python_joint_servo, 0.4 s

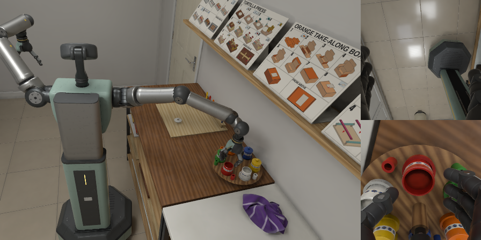R joints 47 130 -133 45 -29 71 -4, -265 -807 126, 2 2 -100, 77 64 3, 62, tips 0 -40 145, 23 38 147, 0 40 147, -23 39 147. L joints -18 147 21 87 -84 53 -159, 489 412 320, 0 0 -100, 0 -100 0, 126, tips 0 76 145, 23 -74 147, 0 -74 147, -23 -74 147. Torso joints 685. Base. Camera -1219 -258 1104, 79 -19 -58, -15 -98 12
right.servo_j([0.824, 2.272, -2.329, 0.782, -0.512, 1.234, -0.072])
right.gripper.move(0.062)
right.move_thumb(0.000, -0.040, 0.145)
right.move_index(0.023, 0.038, 0.147)
right.move_middle(0.000, 0.040, 0.147)
right.move_ring(-0.023, 0.039, 0.147)
left.servo_j([-0.318, 2.563, 0.370, 1.526, -1.459, 0.928, -2.769])
left.gripper.move(0.126)
left.move_thumb(0.000, 0.076, 0.145)
left.move_index(0.023, -0.074, 0.147)
left.move_middle(0.000, -0.074, 0.147)
left.move_ring(-0.023, -0.074, 0.147)
torso.move(0.685)
base.move(0.000, 0.000, 0.000)

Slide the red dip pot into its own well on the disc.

right.servo_j([0.840, 2.269, -2.339, 0.792, -0.507, 1.204, -0.079])
right.gripper.move(0.067)
right.move_thumb(0.000, -0.044, 0.145)
right.move_index(0.023, 0.041, 0.147)
right.move_middle(0.000, 0.042, 0.147)
right.move_ring(-0.023, 0.041, 0.147)
left.servo_j([-0.317, 2.562, 0.370, 1.527, -1.458, 0.926, -2.769])
